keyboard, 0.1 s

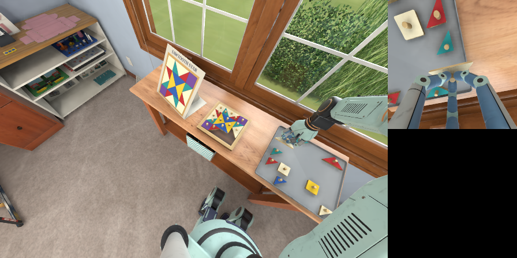R 475 610 243, 0 100 -1, -13 1 99, 7, tips 0 -11 146, 10 6 146, -10 6 146. Base. Camera 689, 0 90 44, 100 0 0

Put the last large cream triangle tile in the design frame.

> a25 r2 w5 x7
